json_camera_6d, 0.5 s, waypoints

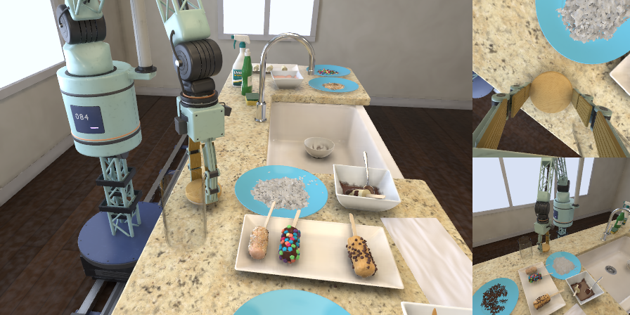R -90 74 931, -1 87 49, 45 44 -77, 97. Camera 577, 0 -87 -49
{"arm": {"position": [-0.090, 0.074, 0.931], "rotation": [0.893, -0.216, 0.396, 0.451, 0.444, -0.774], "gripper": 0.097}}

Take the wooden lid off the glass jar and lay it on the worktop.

{"arm": {"position": [-0.091, 0.089, 0.940], "rotation": [0.893, -0.217, 0.394, 0.450, 0.439, -0.777], "gripper": 0.122}}
